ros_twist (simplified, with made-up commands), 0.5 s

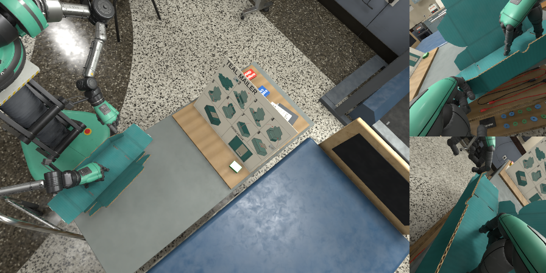R 507 -77 15, 14 -3 -99, 22 98 0, 62, tips 15 -6 125, 13 96 126, 6 45 65, -10 42 58, -21 41 53. L 409 117 25, 4 -16 -99, -99 14 -6, 31, tips 16 -15 107, 16 -78 108, 6 -43 74, -10 -40 66, -22 -39 60. Base. Camera 912 -121 1141, -11 37 -92, 84 53 12

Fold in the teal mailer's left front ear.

right_twist: {linear: {x: 0.000, y: 0.000, z: 0.001}, angular: {x: 0.00, y: 0.00, z: 0.00}}
right_gripper: {position: 0.044}
right_thumb: {thumb_x: -0.001, thumb_y: 0.009, thumb_z: 0.000}
right_index: {index_x: 0.000, index_y: -0.007, index_z: 0.002}
right_middle: {middle_x: 0.000, middle_y: 0.000, middle_z: -0.003}
right_ring: {ring_x: 0.000, ring_y: 0.001, ring_z: -0.005}
right_little: {little_x: -0.001, little_y: 0.002, little_z: -0.004}
left_twist: {linear: {x: 0.072, y: -0.059, z: 0.019}, angular: {x: -0.35, y: 0.07, z: -0.26}}
left_gripper: {position: 0.031}
left_thumb: {thumb_x: 0.000, thumb_y: 0.000, thumb_z: 0.000}
left_index: {index_x: 0.000, index_y: 0.000, index_z: 0.000}
left_middle: {middle_x: 0.000, middle_y: 0.000, middle_z: 0.000}
left_ring: {ring_x: 0.000, ring_y: 0.000, ring_z: 0.000}
left_little: {little_x: 0.000, little_y: 0.000, little_z: 0.000}
cmd_vel: {linear: {x: 0.000, y: 0.000}, angular: {z: 0.000}}
